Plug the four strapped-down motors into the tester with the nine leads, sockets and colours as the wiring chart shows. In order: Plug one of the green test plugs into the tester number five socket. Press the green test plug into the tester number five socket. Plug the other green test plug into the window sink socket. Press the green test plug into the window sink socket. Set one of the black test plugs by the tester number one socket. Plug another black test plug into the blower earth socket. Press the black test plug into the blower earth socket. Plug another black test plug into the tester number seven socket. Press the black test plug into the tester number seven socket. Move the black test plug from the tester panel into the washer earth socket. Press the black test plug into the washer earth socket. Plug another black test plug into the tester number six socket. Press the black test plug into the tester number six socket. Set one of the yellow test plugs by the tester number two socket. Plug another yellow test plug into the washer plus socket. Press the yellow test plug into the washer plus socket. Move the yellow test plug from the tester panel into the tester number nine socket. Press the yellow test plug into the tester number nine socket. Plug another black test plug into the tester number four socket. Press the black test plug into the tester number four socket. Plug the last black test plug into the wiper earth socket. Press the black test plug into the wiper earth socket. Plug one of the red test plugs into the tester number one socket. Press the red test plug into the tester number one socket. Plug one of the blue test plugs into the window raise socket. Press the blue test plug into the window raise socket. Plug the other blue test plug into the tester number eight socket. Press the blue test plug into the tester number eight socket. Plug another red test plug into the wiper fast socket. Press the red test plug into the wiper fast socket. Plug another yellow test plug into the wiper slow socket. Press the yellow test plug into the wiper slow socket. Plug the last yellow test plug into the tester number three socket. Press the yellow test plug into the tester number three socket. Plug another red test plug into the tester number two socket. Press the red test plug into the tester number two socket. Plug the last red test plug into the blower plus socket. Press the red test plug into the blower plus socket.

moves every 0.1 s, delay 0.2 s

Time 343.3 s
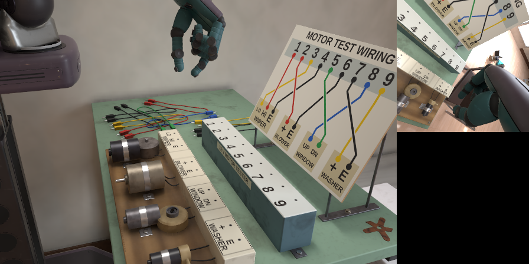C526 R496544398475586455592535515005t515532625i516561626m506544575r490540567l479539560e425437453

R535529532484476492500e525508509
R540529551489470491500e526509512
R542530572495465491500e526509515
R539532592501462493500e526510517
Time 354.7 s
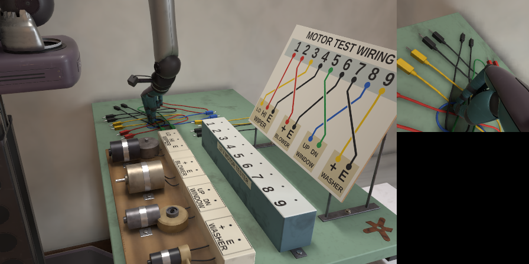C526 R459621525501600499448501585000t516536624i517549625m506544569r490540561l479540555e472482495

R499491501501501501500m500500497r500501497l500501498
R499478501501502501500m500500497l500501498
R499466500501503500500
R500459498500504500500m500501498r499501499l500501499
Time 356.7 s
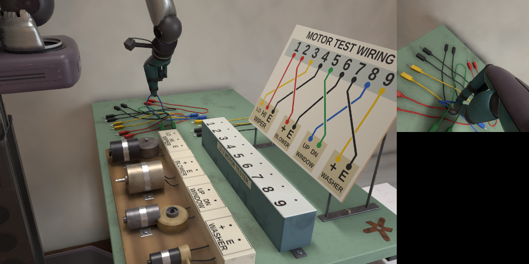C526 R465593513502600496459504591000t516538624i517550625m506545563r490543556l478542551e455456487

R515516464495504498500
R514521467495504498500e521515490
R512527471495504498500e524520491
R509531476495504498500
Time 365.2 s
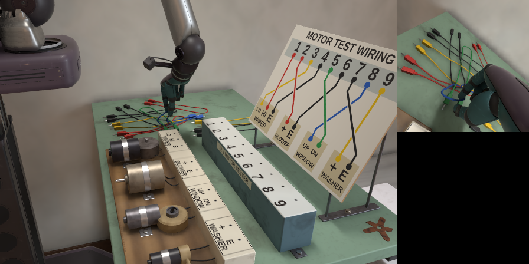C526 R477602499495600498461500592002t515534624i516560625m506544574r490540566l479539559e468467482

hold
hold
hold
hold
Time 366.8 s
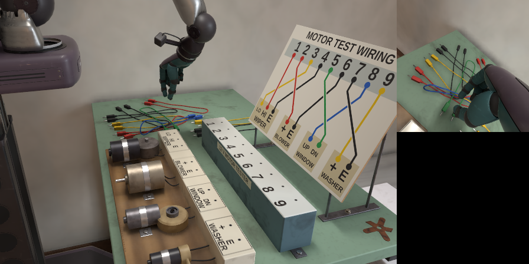C526 R477589499488599492445501584005t515533624i516561625m506544574r490540566l479539559e460461486

R484501510498486504500
R478502515496481506500
R477503516495479506500
R476504516494479506500
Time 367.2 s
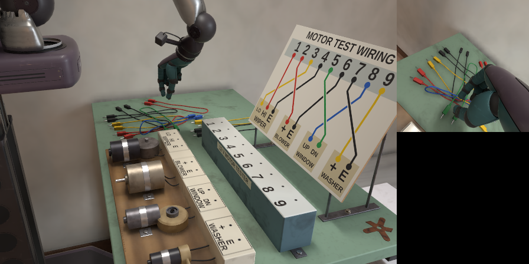C526 R473589501486598489438500578005t515533624i516561625m506544574r490540566l479539559e460462490

R476505516494479505500
R476505516494479505500
R476507516493479504500
R476509515493479504500
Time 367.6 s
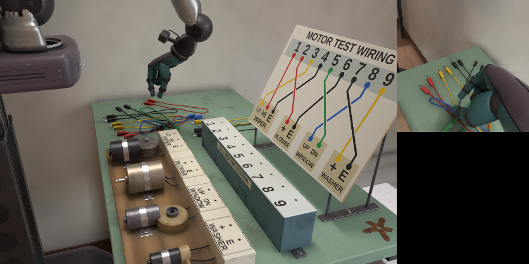C526 R466591506484596479420500560005t515533624i516561625m506544574r490540566l479539559e457465499

R478511515493479504500
R479515513493480504500e484521541
R481518511492480503500e479525546
R484522508492479502500e476530548
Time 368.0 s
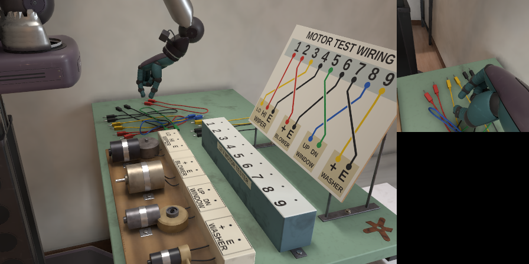C526 R458594512486593467408500539005t515533624i516561625m506544574r490540566l479539559e453470511

R487525506492479501500e475533546
R491527502493479501500e475536543
R494527499492479501500e473539541
R497528496492479500500e471538537
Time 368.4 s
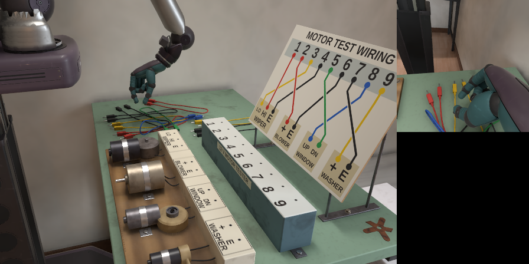C526 R453602514493589456401500515005t515533624i516561625m506544574r490540566l479539559e445481526

R499527495492479499500e469540534
R500525493493480499500e467540531
R501522492494482499500e468536526
R501514493496488499500e477525517
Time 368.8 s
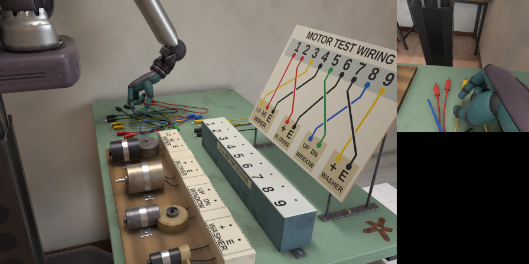C526 R453611513505585447400500491005t515533624i516561625m506544574r490540566l479539559e435494538

R501507496
hold
hold
hold
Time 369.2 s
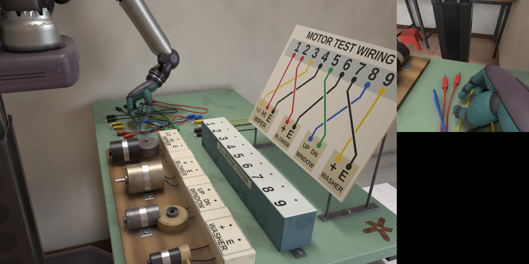C526 R453616511513582444403500477005t515533624i516561625m506544574r490540566l479539559e429500543

R505503493t500498500i499503500e499507502
R510506486e498514504
R514506481e498519505
R516505480e497519505
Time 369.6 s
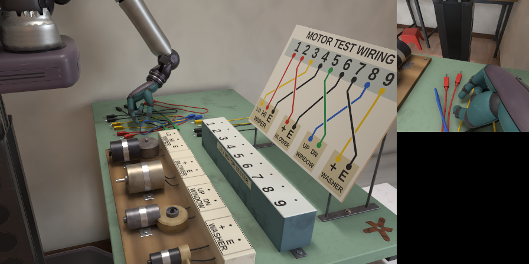C526 R455617510513582444403500477007t515531624i515563625m506544574r490540566l479539559e429502543

R517502481500500500500e498518504
R518500483e497518504
R520498488
R522497495
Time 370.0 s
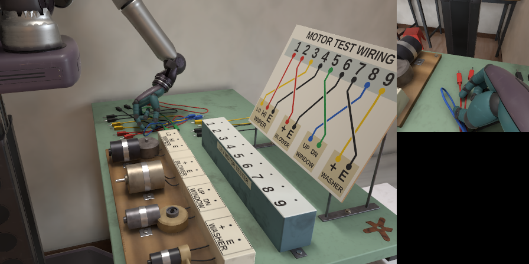C526 R461618503513582444403500478008t514531624i515563625m506544574r490540566l479539559e428508544

R523497502
R523497507
R522498509
R520498508
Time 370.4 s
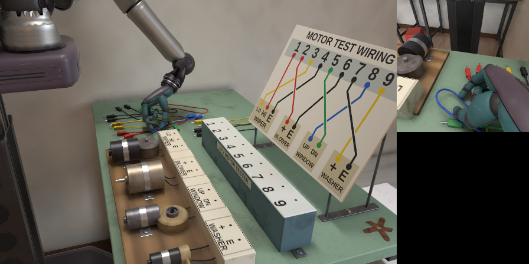C526 R469617504513582444403500478008t514531624i515563625m506544574r490540566l479539559e431511544

R514499506
hold
hold
hold
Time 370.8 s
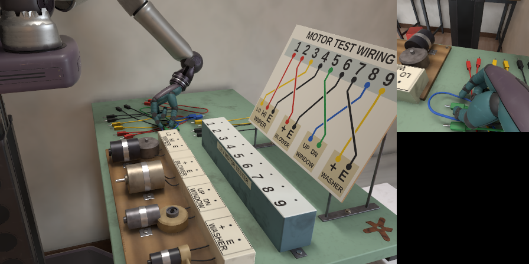C526 R474617506513582444403500478008t515531624i515563625m506544574r490540566l479539559e434513543

hold
R501500499500497500500t501505499i501496499
R502501499500495500500t502515496i502487496m500500497r500500497l500501498e491506504
R501501499500495500500t503523492i504479492l501500497
Rt502520492i503481492m500500497r500500497
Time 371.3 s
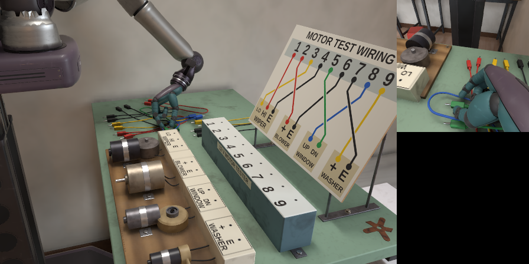C526 R475617506514582444403500475001t515536623i516559624m506544574r490540566l479539559e433513543

Rt499490503i498509503m500500502r500500502l500500502
Rm500500502r500500502l500500502
hold
Rm500500501r500500501l500500501
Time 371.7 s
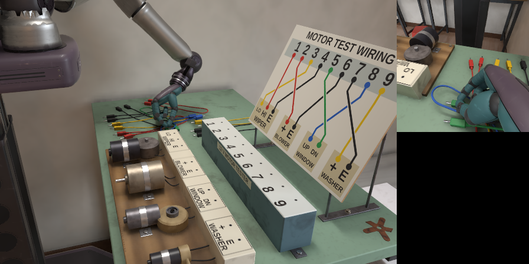C526 R475617506516582445404500473000t515537623i516558624m506544573r490540565l479539558e432514544

hold
Rt500499500
R500502499500499500500
R500508498500497500500e493511503
R499511498500496500500e491515504
R499511499e490516504
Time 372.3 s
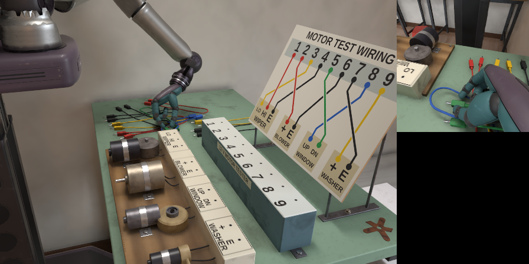C526 R475618506516582445404500472005t515532624i515562625m506544574r490540566l479539559e431515544

R499507499e495511502
R500504499e498508501
hold
hold
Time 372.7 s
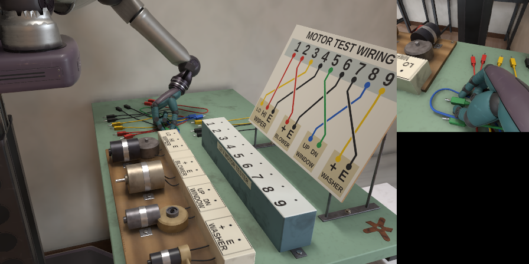C526 R475621506518582445405500469005t516533624i515562625m506544574r490540566l479539559e429519545

hold
Rt498498501
Ri500500501
hold
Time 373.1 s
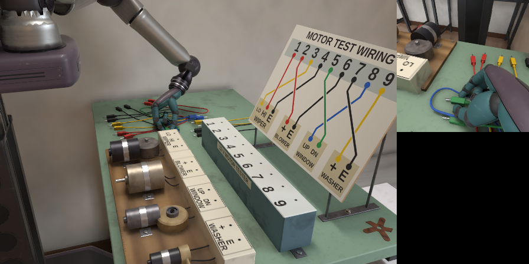C526 R475621506518582445405500469005t516533624i515562625m506544574r490540566l479539559e429520545

Rt498504500i500496500
Rt499501500i500498500
Rt501518494i503482493m500499498r500500499l500500499
Rt503534484i507467483m500500497r500500497l501500497
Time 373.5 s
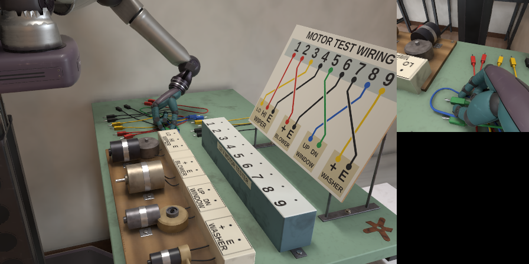C526 R475621506518582445405500469003t516534625i515560626m506544574r490540566l479539559e429520545

Rt505542476i509461475m500500497
Ri509461475m500500497r500500497
Rt505541476m500500497r500500497l501500498
Rm500500497l500500498
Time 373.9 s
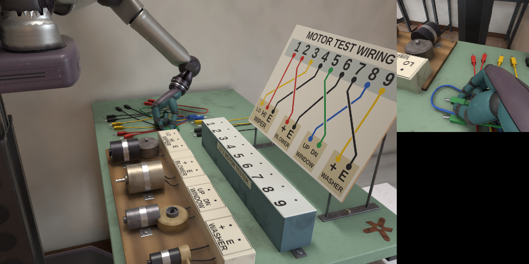C526 R475621506518582445405500469000t517537624i516557625m507544571r490540563l479539557e429520545

Rt504539478i508462477m500500497r500500497l500500498
Rt504537480i508464479m500500497r500500497l500500498
Rt503535482i507466481m500500497l500501498
R494496499t503533484i507468483m500500497r500501497l500501498
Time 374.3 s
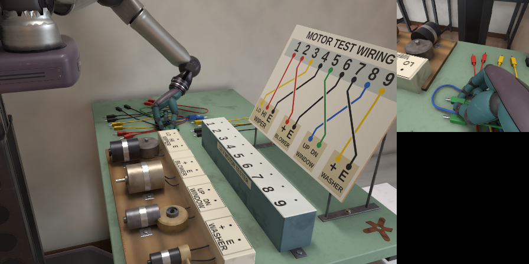C526 R475621506518582445405500469000t517537624i516557625m507544567r490540560l479539554e429520545

R487487500t502531485i506469484m500500497
R479482500t502528487i506472486m500500497l500501498
R473483499501501500500t501520492i504479491r499501498
R469489500502503500500t500512496i502487495m500501498
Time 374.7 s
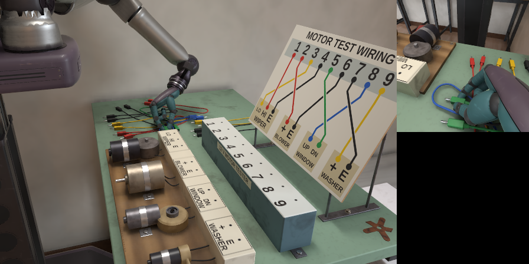C526 R472618506518582445405500469000t517537624i516558625m507544564r490541557l479540552e426517546

R467493503504507501500i502487496r499501499l500501499
R468495508506509501500t500512496r500502500
R471495515507510502500t500513496l500501500
R476492519507511502500
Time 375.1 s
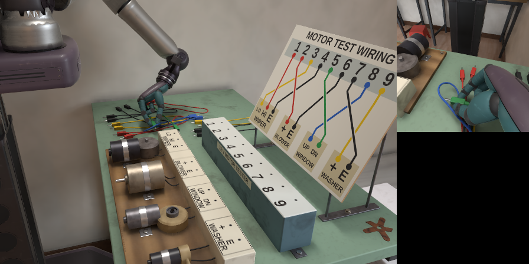C526 R461615508514584448403500475000t516536624i516558626m507545562r490542556l478542550e420510547

R481486521507511502500
R486479519507511501500t500512496i502488496m500500501
R490473515507510501500
R494475510506509501500t500511496i502489496
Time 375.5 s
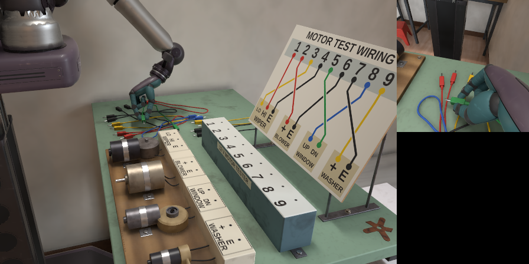C526 R454611515506588454401500487000t516536624i516558626m507545562r490543556l478542551e419502546

R497484504t500511497
Rt500510497
Rt500511496
hold
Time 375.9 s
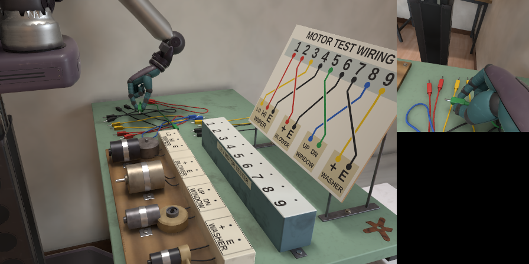C526 R452605518502591458400500495001t516536625i516558626m507545563r490543556l478542551e420496544

hold
Rt501513496i502487496
Rt501515495i502486495
hold
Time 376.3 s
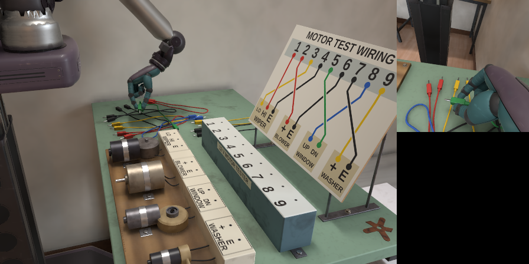C526 R452605518502591458400500495001t516536624i516558626m507545563r490543556l478542551e420495544

hold
Rt501514496
hold
R509497498501501499500
R526494496503503500500t500512496i502488496
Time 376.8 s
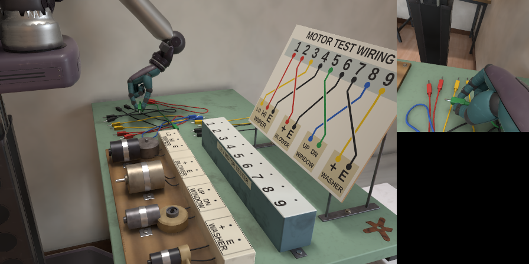C526 R452605518502591458400500495000t516536624i516558626m507545563r490543556l478542551e420496544

R544490493507507500500t500511496i502489496
R556488490511511500500
R561485487515514499500t501510497i502490497
R562482484516516498500
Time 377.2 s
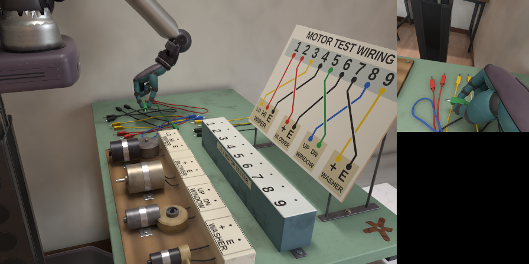C526 R461603517500592462400500500001t516536624i516558626m507545563r490543556l478542551e430495541

R561480481517517497500t501512496i502488496
R559478477517517496500
R555476471517517495500t501511497i501489496
R551473466517517495500t501510497
